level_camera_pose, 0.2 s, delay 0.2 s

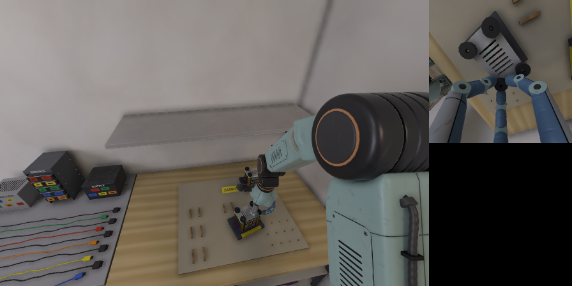R 181 616 408, 0 100 1, 71 0 71, 19, tips 0 -16 147, 15 9 147, -15 10 146. Base. Camera 734, 0 57 82, 100 0 0
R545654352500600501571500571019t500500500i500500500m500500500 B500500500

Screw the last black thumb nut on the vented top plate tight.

R545654352500600501598500481004t500505498i493496496m505495498
